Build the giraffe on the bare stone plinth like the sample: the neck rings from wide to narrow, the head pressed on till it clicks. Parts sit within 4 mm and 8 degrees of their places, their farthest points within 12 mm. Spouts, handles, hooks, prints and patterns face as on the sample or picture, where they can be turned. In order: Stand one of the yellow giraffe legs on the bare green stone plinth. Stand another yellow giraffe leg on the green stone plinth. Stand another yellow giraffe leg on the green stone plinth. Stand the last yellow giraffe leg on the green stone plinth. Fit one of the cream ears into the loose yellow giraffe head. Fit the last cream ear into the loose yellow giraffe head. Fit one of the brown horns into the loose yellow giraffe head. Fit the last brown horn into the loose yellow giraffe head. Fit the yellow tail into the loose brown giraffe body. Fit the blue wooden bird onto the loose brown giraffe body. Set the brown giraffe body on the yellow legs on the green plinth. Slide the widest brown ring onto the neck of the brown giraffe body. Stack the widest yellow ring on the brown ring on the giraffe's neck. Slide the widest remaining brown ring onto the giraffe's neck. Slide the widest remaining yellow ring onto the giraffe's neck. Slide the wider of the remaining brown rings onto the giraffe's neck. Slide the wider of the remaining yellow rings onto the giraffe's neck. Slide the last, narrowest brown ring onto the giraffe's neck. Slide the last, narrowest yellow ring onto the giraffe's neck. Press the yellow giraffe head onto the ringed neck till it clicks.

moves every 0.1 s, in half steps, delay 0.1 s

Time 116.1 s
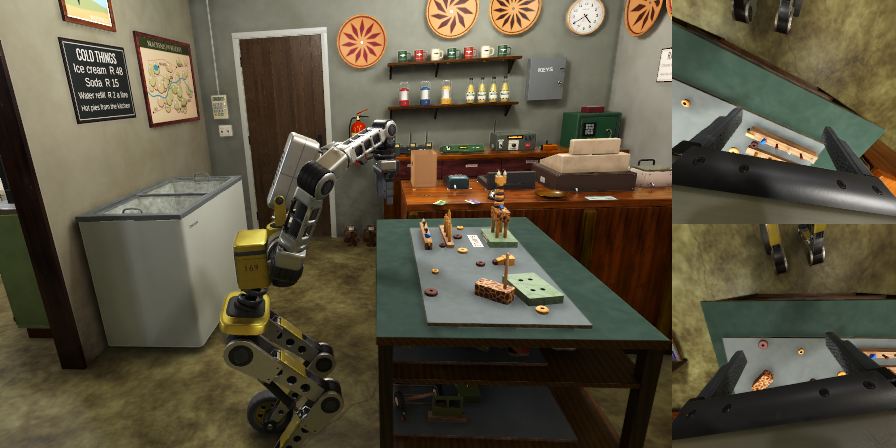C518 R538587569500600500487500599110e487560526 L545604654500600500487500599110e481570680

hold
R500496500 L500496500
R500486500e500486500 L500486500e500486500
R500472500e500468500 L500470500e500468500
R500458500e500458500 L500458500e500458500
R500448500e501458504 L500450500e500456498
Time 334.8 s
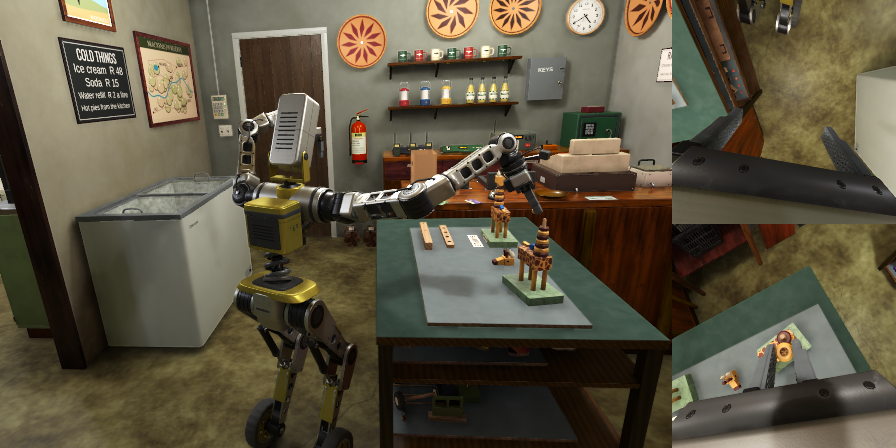C518 R645592535547587483466500406023e557579532 L470573723500600500414500551110e410539689

hold
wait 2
R508502497
R519506493
R525514492
R525518494
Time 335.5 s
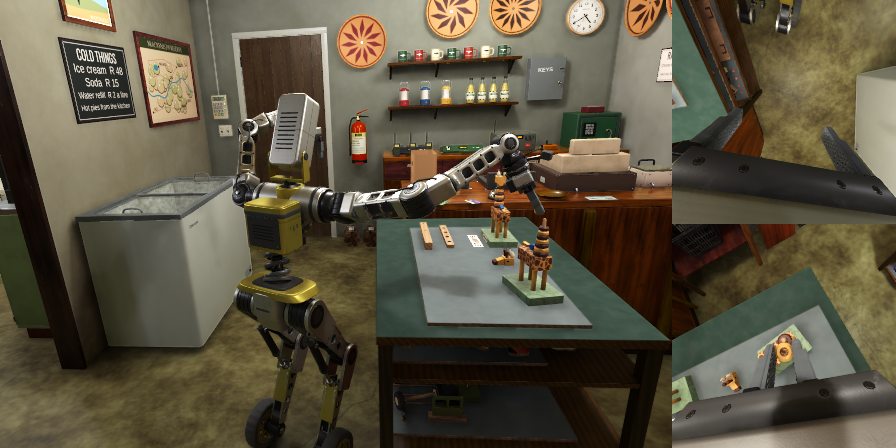C518 R648593534547587483466500406023e560580534 L470573723500600500414500551110e410539689

R517516494
R506516499
R500520500
R500526500
R500524500
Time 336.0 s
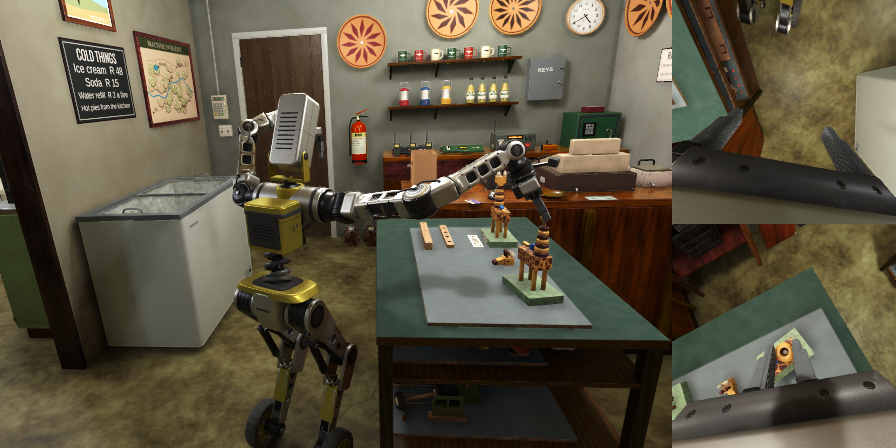C518 R650599533547587483466500406023e560582534 L470573723500600500414500551110e410539689

R500516500
R500510500
R500506500
hold
hold
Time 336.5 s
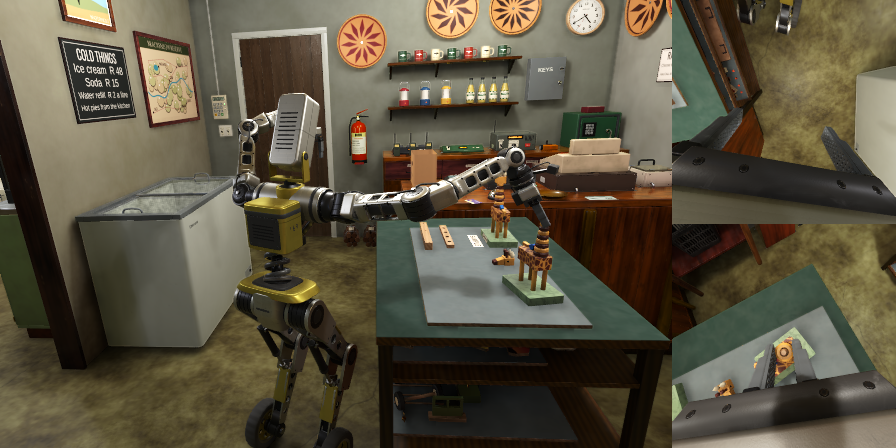C518 R650602533547587483466500406023e559582533 L470573723500600500414500551110e410539689

hold
hold
hold
R500502500500500500514
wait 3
R498494502
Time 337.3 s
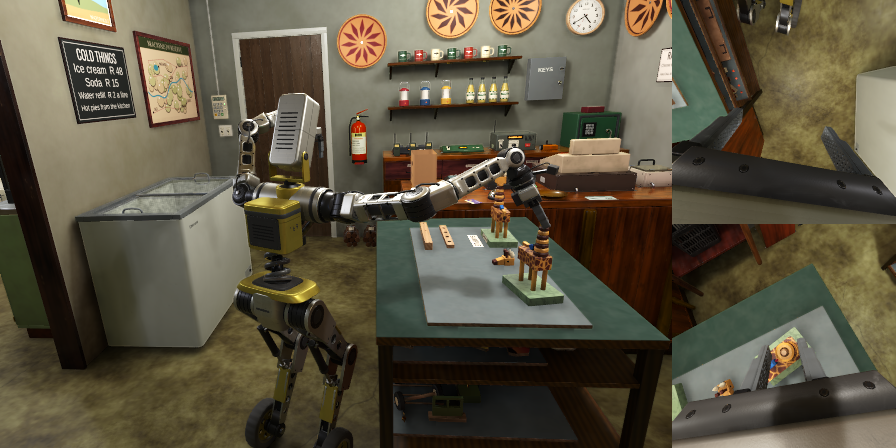C518 R650602533547587483466500406037e559582533 L470573723500600500414500551110e410539689

R492484503
R485472504
R477458507e498494500
R478462515500498500500e498496500
R486480526
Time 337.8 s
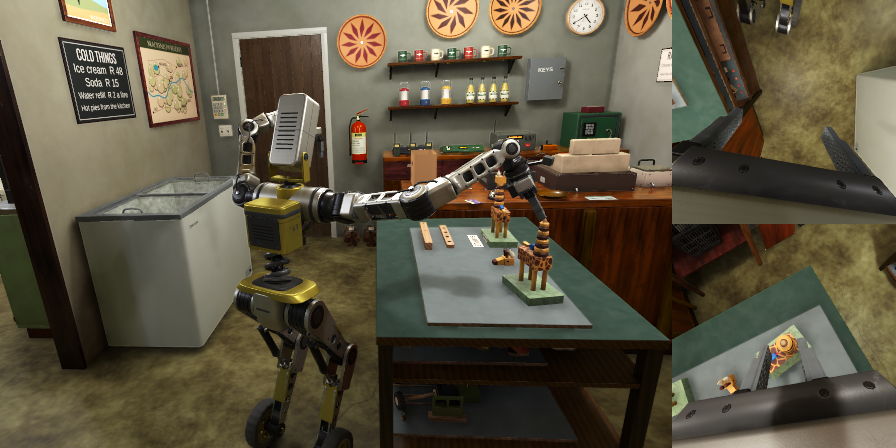C518 R646594535547587483466500406037e558581532 L470573723500600500414500551110e410539689

R496504540500496500500
R504530559500492500500
R510546574500490500500
R512554585500490500500
R511556589500488500503
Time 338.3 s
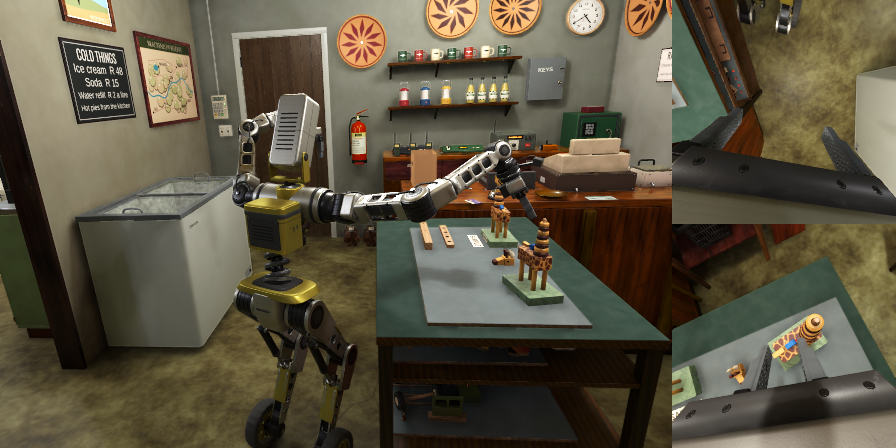C518 R647602552548586486473500404037e560583533 L470573723500600500414500551110e410539688

R511556591502488500500
R511556591502490500503
R513558591500488500500
R511562589500488500503
R510566584500488500500
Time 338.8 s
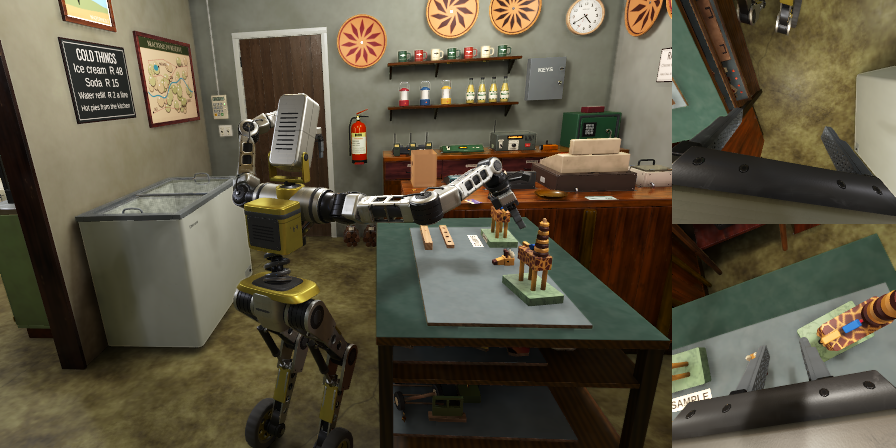C518 R650618577549587492483500401046e567588540 L470573723500600500414500551110e410539688

R511572576500488500500
R510580570500488500500
R508580560500490500506
R505574547500490500500
R505556533502492500500
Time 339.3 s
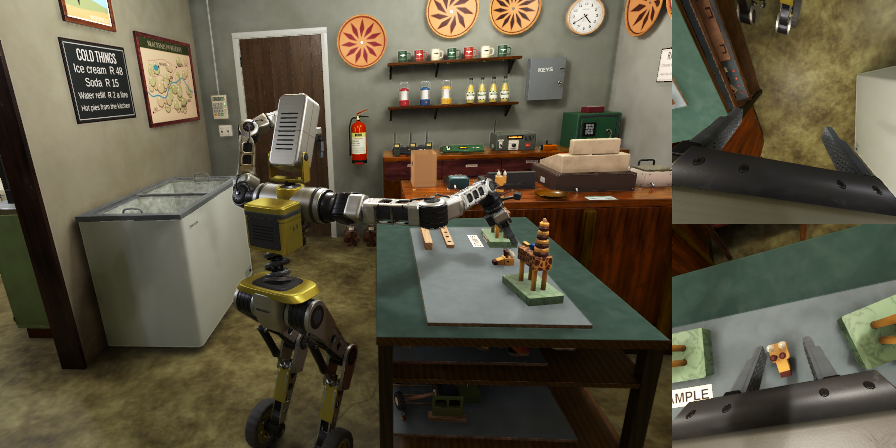C518 R653639595550587496494499400052e572595548 L470573723500600500414500551110e410539688

R503536521
R501518510500498500505
R499510504
hold
hold
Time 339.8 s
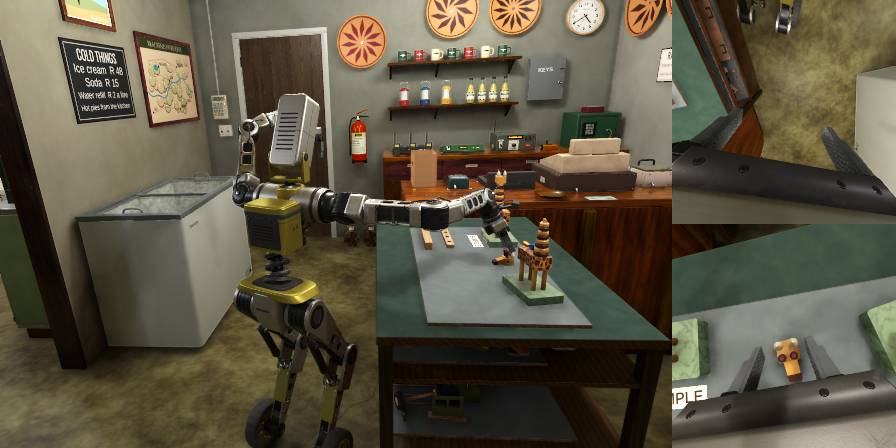C518 R653645598550587498496500400057e573596549 L470573723500600500414500551110e410539688

R500500500
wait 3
R500504500500496500500
R500510498500494500500
R500522498500494500500
R500534500500494500500
R500544500500496500500
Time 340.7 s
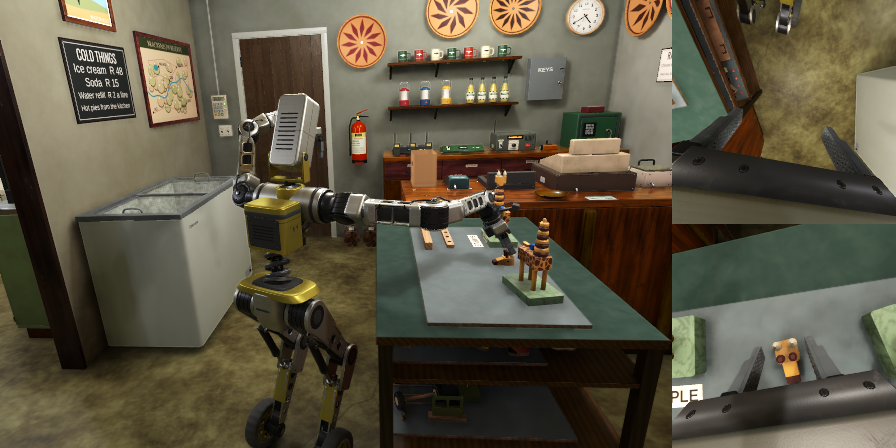C518 R653648598550587500500500400057e573596549 L470573723500600500414500551110e410539688

R500544498
R500534500
R500522500
hold
hold
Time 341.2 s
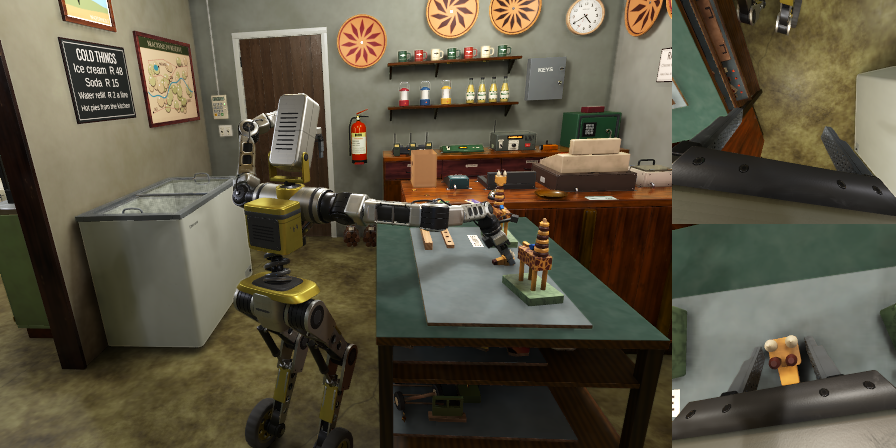C518 R653657597550587500501500400057e573597549 L470573723500600500414500551110e410539688

R500500500500500500469
hold
hold
hold
R500498500
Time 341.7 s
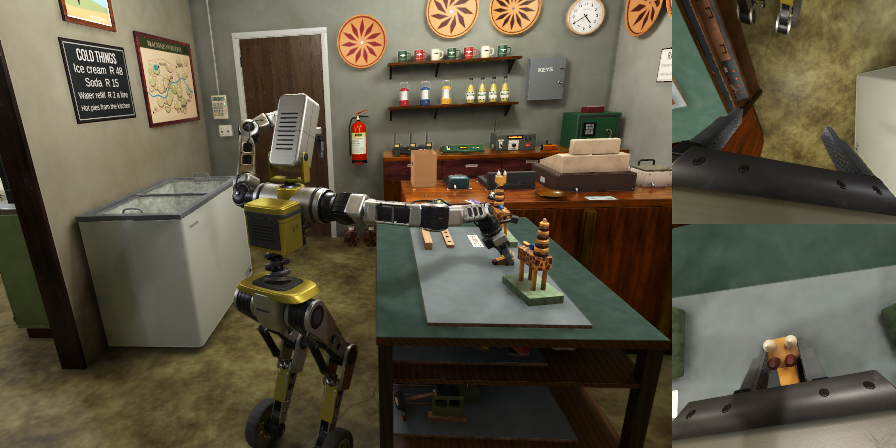C518 R653657597550587500501500400037e573597549 L470573723500600500414500551110e410539688

R500488500
R500474500
R500448500
R500424500
R500406500
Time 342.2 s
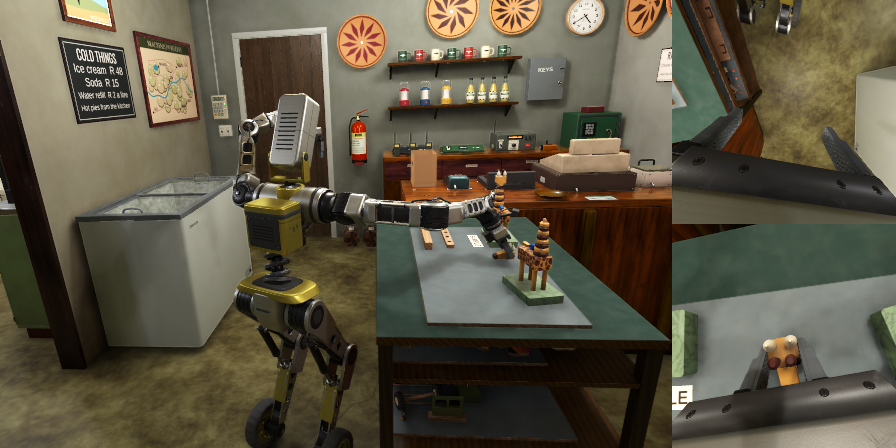C518 R653647597550587501501500400037e573595548 L470573723500600500414500551110e410539688

R500396500
R500394500
R500394500
R500394500
R500392500e523510548
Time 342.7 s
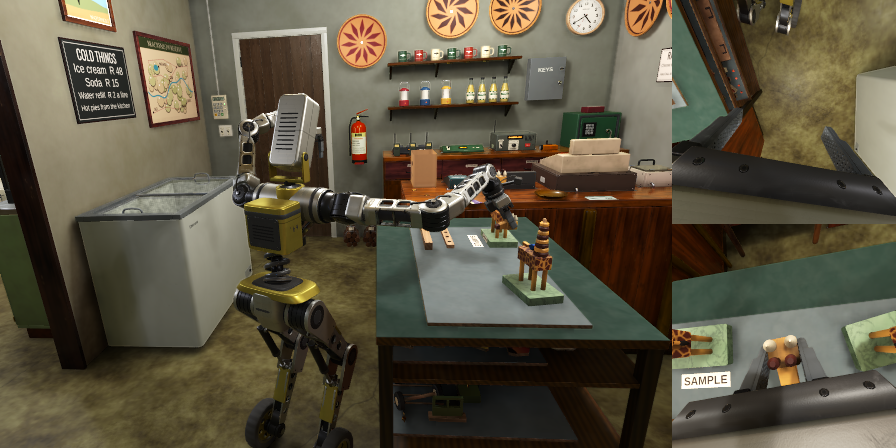C518 R653617597550587501501500400037e575597553 L470573723500600500414500551110e410539688

R500392500e524498560 Le498498502
R500396500
R502404500
R502418502
R500440500e503468535
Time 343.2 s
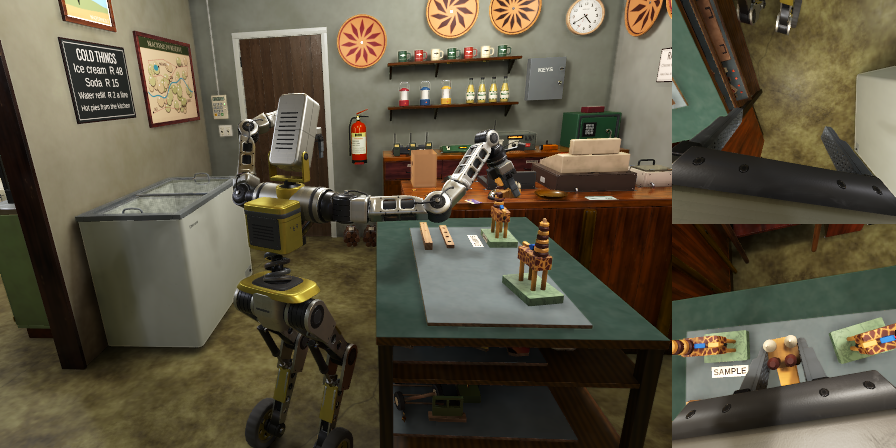C518 R653591598549587501501500400037e581593571 L470573723500600500414500551110e410539689

R500464500e500476516
R500484500e499486504
hold
hold
hold
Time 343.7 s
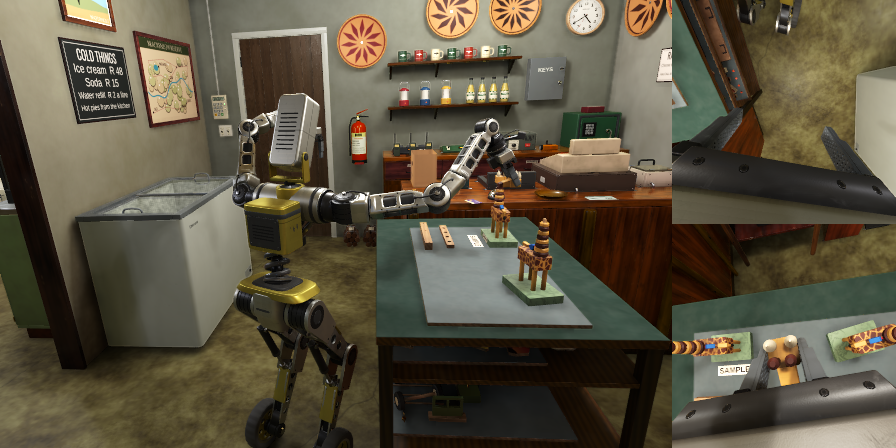C518 R653586597550587500501500400037e581589573 L470573723500600500414500551110e410540689

B500500504
B500500515
R500498500 B500500530
R499498504 L498500502 B500500544
B500500556
R499500504 L498500500 B500500564
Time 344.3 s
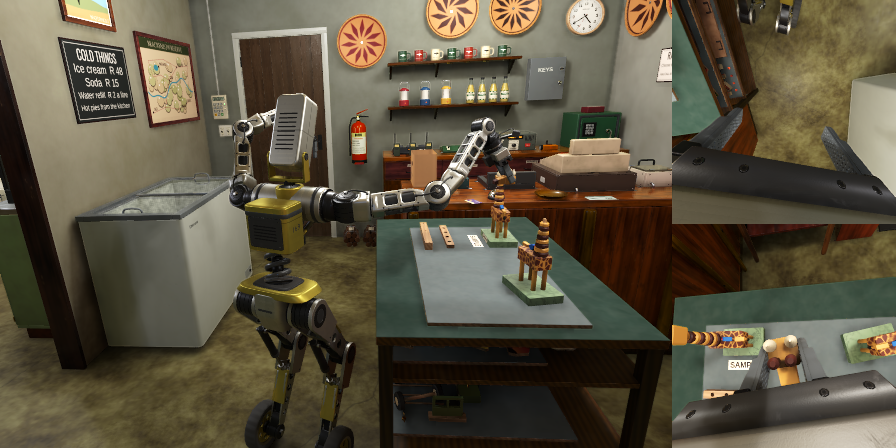C518 R652586619549587506512500401037e583589590 L457573724500600500409500542110e399540682

L498500500 B500500569
L498500500 B500500569
B500500565
B500500557
B500500547
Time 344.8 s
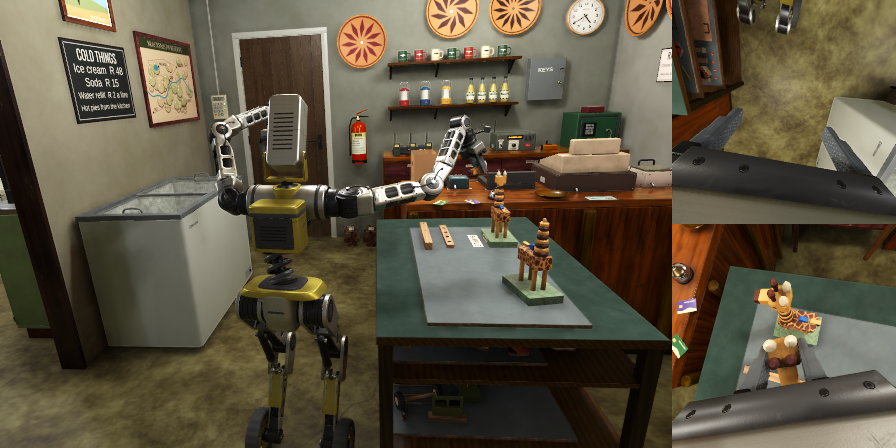C518 R642586669547587518536500407037e582589623 L426573721500600500402500518110e381540666

B500500534
R502500498 L502500500 B500500518
R503500496
R503500494 L504500501
hold
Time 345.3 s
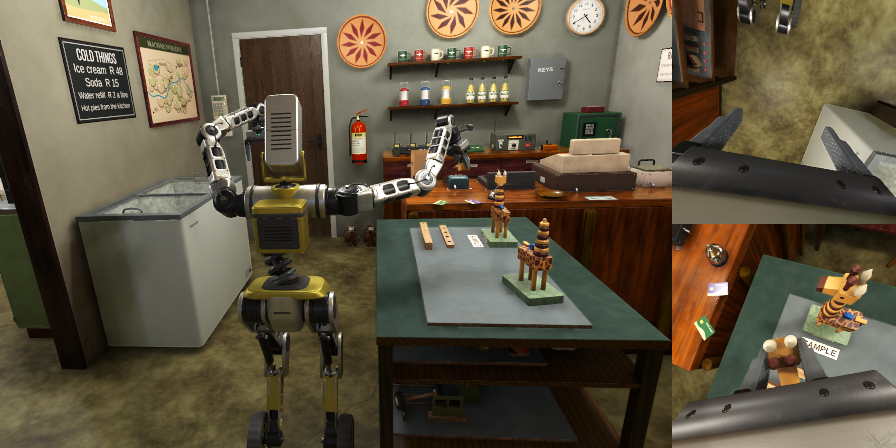C518 R636586684545587522544500410037e581589631 L416573718500600500400500509110e377540662

L500500500
hold
hold
hold
B498500500
B491500500
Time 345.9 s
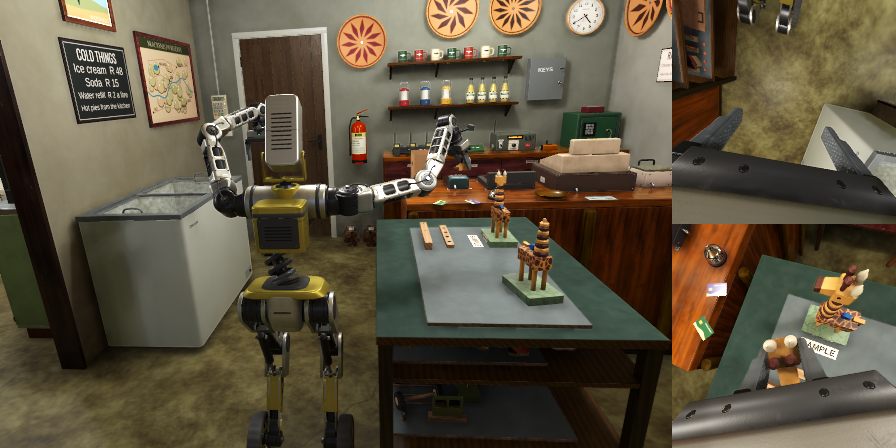C518 R636586684545587522544500410037e581589630 L416573718500600500400500509110e377540661

B482500500
B472500500
B463500500
B455500499
B449500499
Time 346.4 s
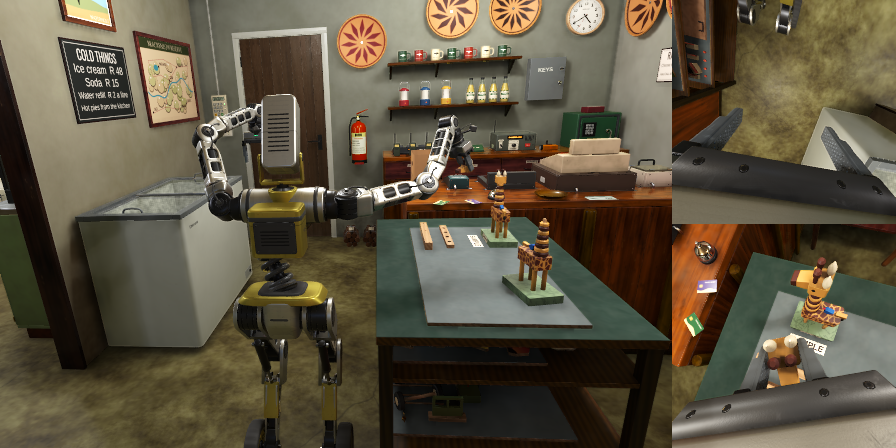C518 R634586667545587522544500410037e579589614 L415573702500600500400500510110e376540645

B443500500
B438500500
B434500500
B433500499
B432500499
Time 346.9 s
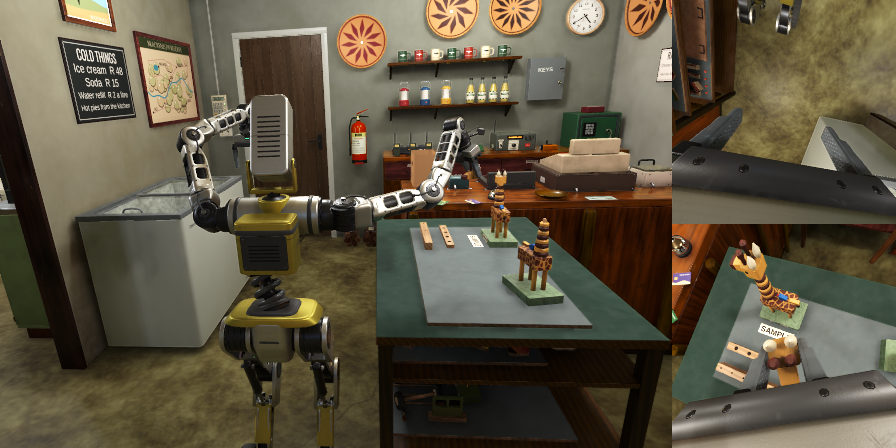C518 R631586632545587522544500410037e576589579 L412573667500600500400500510110e372540611

B433500500
B435500500
B438500500
B443500499
B449500499
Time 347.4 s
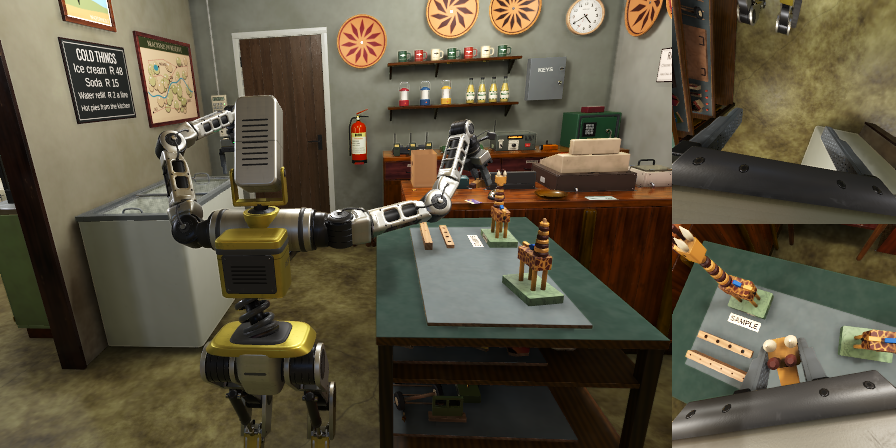C518 R628585597545587522544500410037e573589544 L409573632500600500400500510110e369540576

B455500500
B463500500
B472500500
B481500500
B491500500
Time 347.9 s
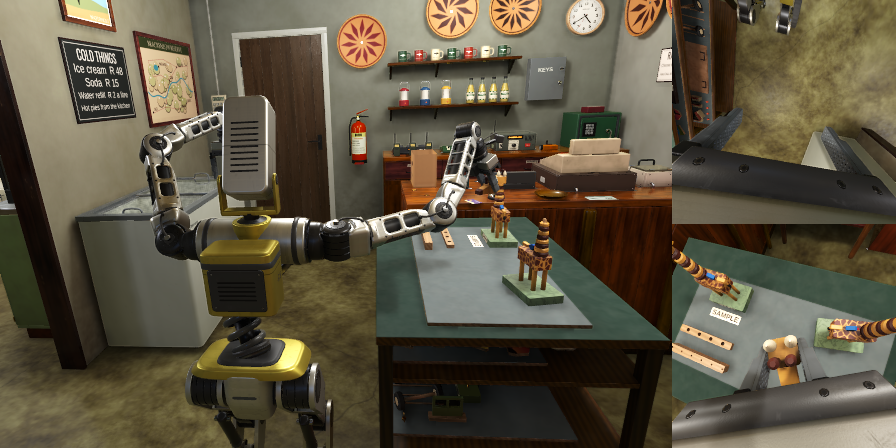C518 R626585578545587522544500410037e571589525 L407573614500600500400500510110e367540557

hold
hold
hold
hold
hold
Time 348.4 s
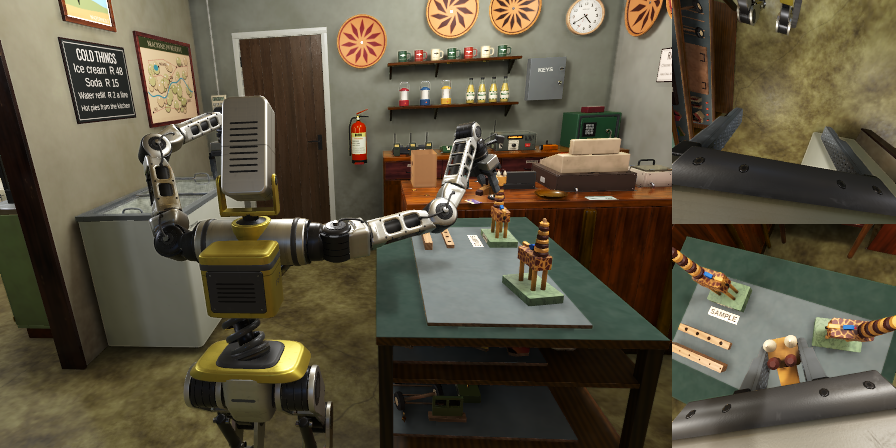C518 R626586578545587522544500410037e571589525 L407573614500600500400500510110e367540557

hold
hold
B498500504
B494500510
B490500517
B486500523
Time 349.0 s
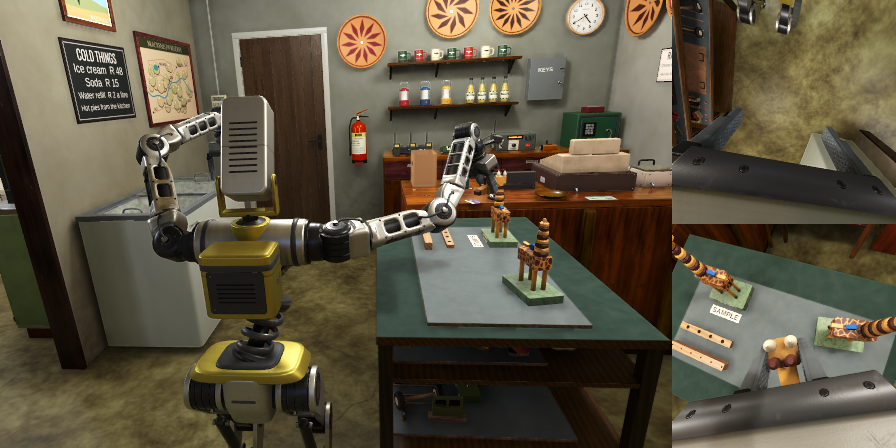C518 R623586581544587523546500411037e570589526 L403573610500600500400500507110e365540553

R498498502 B482499530
L498500500 B478499536
B475499542
R500500500 L498500498 B472499548
B469499553
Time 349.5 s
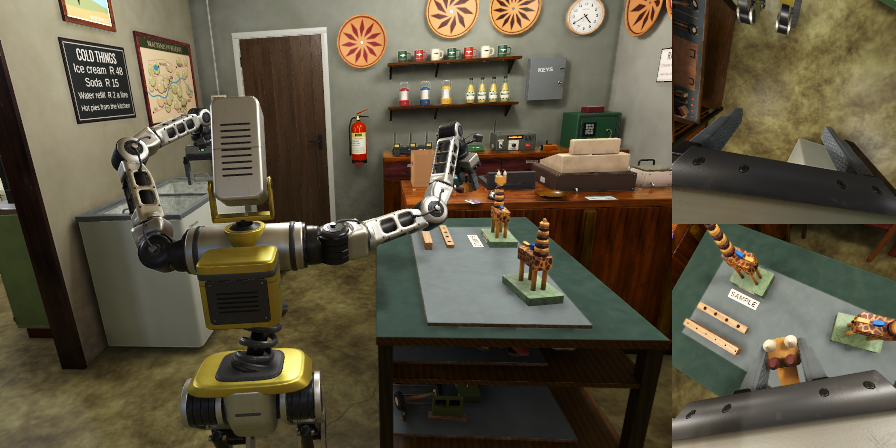C518 R609586594540587529559500419037e564589532 L387574591500600500400500493110e357540528

B466498558
L498498498 B463498563
B460497567
R498498500 B458497570
B456497574
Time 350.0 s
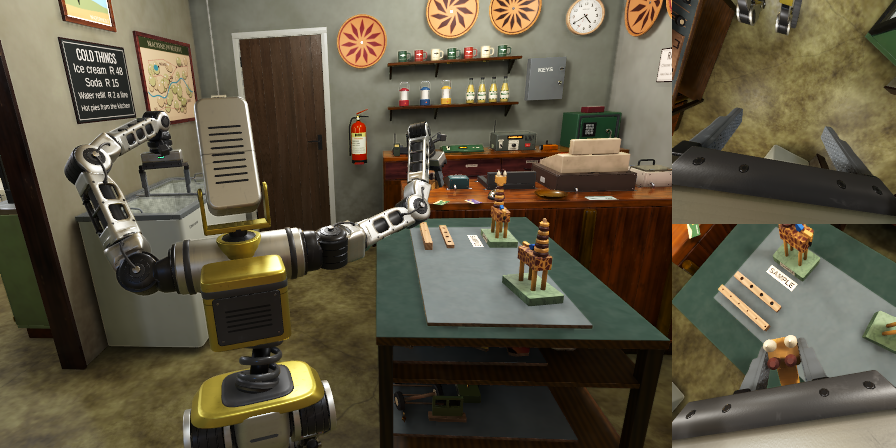C518 R581586611532587538576500436037e552589540 L366573553500600500405500468110e353540485

B454497577
B453497580
B452496581
R500500500 B451496582
B451496583
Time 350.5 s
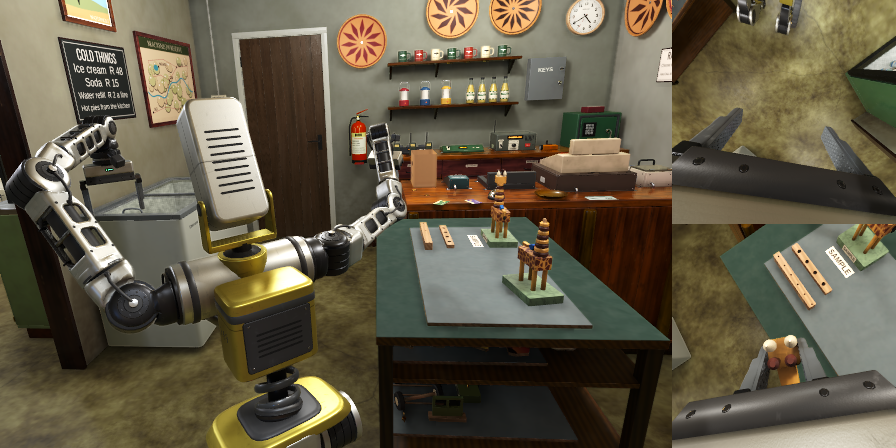C518 R541586621519587546592500462037e535589545 L354573501500600500419500441110e362540432

R500500500 B451496584
B451496584
B451497583
B452497581
B453496579
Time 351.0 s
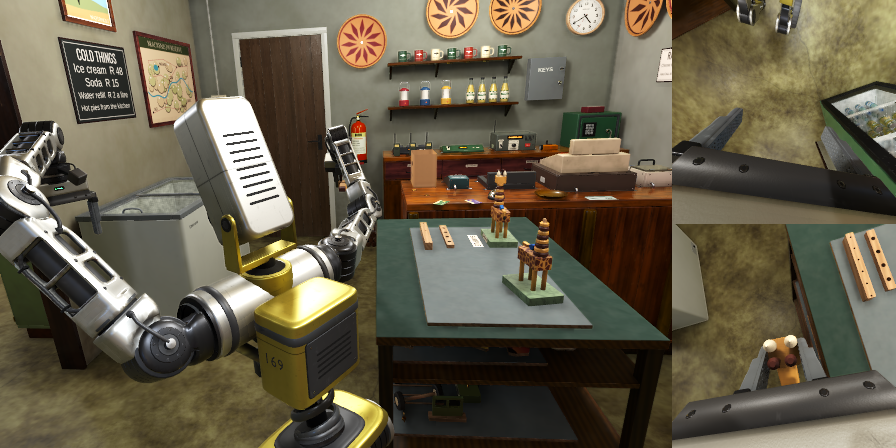C518 R498586618504587550600500493037e517589544 L359573446500600500442500419110e388540383

B455496577
B456497574
B458498570
B461498566
R502500500 B463498563
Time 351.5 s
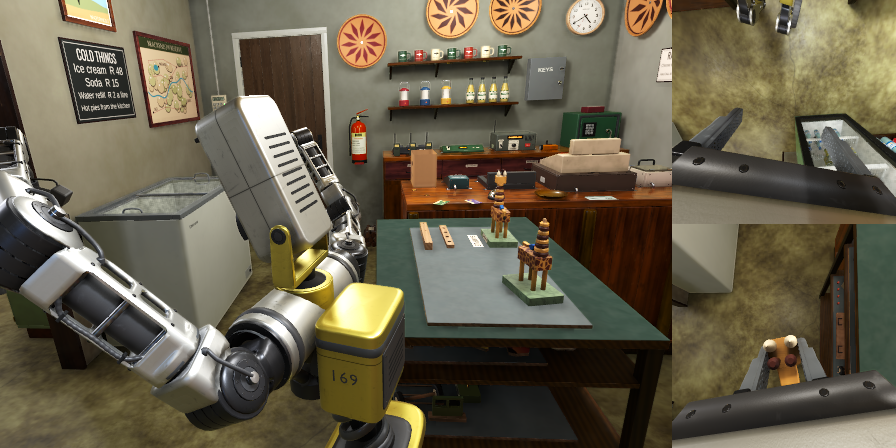C518 R464585605490587549598500521037e502589539 L378573401500600500466500406110e423540349

B466498558
R502500500 B469498553
B472499547
B475499542
L500500502 B479499536
